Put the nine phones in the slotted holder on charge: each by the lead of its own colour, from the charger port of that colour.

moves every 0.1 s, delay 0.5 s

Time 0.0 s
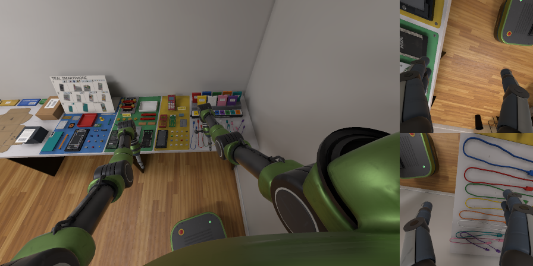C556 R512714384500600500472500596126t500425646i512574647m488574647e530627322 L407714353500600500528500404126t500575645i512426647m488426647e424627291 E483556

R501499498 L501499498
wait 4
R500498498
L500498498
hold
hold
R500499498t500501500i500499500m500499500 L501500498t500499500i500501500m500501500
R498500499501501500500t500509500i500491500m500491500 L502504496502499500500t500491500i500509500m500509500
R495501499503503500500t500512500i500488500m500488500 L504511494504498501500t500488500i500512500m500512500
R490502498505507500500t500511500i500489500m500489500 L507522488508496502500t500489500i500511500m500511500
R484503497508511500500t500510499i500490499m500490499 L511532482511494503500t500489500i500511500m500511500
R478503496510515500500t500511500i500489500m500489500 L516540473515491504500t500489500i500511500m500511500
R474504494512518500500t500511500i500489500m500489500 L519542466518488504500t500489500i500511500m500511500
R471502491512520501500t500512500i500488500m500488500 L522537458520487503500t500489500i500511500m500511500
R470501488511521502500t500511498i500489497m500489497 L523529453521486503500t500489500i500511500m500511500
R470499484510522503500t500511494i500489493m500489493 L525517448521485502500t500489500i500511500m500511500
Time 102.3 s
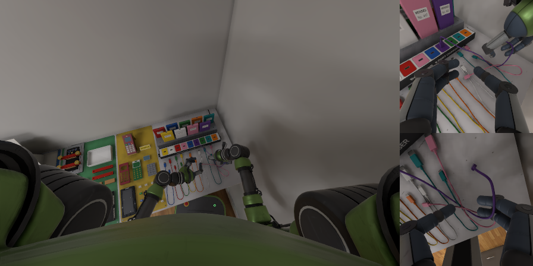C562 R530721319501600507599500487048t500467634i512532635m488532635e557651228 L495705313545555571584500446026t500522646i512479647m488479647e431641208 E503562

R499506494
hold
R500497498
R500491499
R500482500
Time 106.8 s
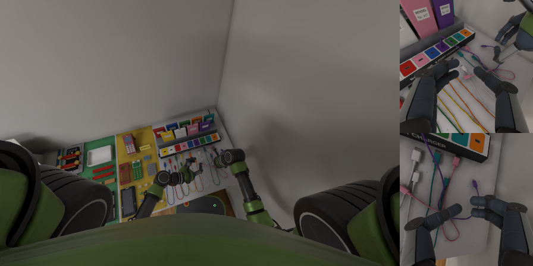C562 R532715326510585551575460552013t500484629i512514631m488514630e560650223 L495705313545555571584500446026t500522646i512479647m488479647e431641208 E503562

R502501504505476489500
R502501504505476489500
R502502504505476490500
R502502505504476490500
R502502505503476490500
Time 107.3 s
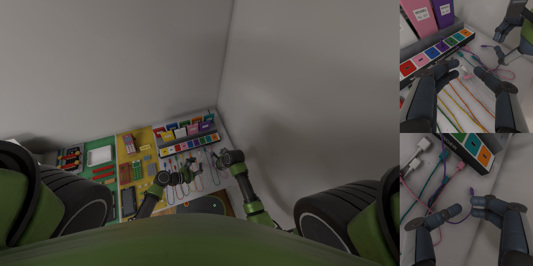C562 R532716328503579561550446568013t500484629i512514631m488514630e560650223 L495705313545555571584500446026t500522646i512479647m488479647e431641208 E503562

R502501505503476490500
R503501505502476490500
R503502505502476490500
R503502505501476490500
R502502505501476490500
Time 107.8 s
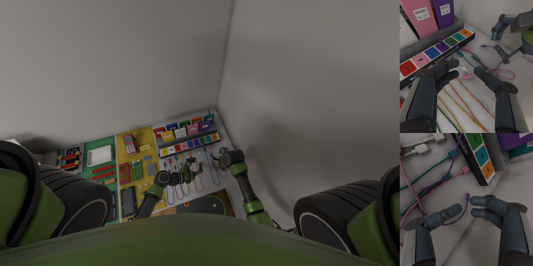C562 R533716330493576565518437575013t500484629i512514631m488514630e560650224 L495705313545555571584500446026t500522646i512479647m488479647e431641208 E503562

R502501505500476490500
R502501505500475490500
R503501506499475490500
R503501506499475490500
R502501506498476490500
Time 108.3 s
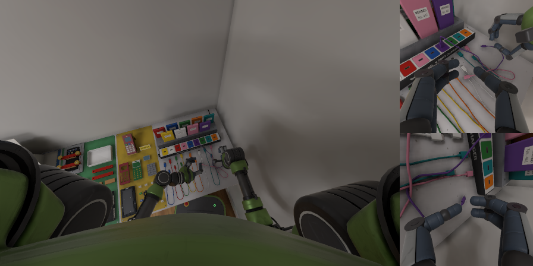C562 R534717332482575563485434574013t500484629i512514631m488514630e559651226 L495705313545555571584500446026t500522646i512479647m488479647e431641208 E503562

R502501505497476490500
R502501506497476490500
R502500506496476490500
R502501506496476490500
R502500506495476490500
